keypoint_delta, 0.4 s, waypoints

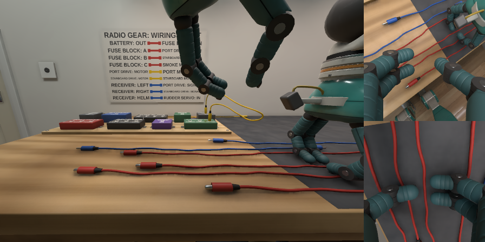R 245 126 188, 1 100 0, 7 0 100, 13, tips 0 -15 129, 12 14 130, -12 14 131. L 70 -18 171, 47 81 34, 79 -22 -58, 26, tips 0 22 146, 12 -21 147, -12 -21 146. Base. Head 0 13. Camera 125, 0 22 98, 100 0 0

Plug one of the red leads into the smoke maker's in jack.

R500502500501499511499499489t500505500i500493500m500493500 L500500500497501503504499498t500500499i500500500m500500500 B500500500
